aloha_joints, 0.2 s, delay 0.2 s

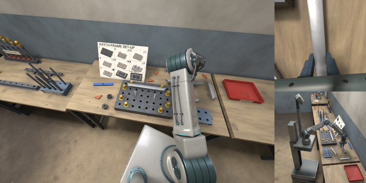R joints -33 61 -47 81 49 59 45, 661 62 56, 0 0 -100, 93 36 0, 25. Torso joints 546. Base. Head 26 56. Camera -12 182 726, 50 25 -83, 44 -90 0
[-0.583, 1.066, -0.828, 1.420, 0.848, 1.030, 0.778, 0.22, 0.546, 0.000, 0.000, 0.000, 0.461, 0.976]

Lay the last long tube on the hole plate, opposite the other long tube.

[-0.715, 0.815, -0.818, 1.614, 0.678, 1.011, 0.332, 0.01, 0.545, 0.000, 0.000, 0.000, 0.460, 0.976]
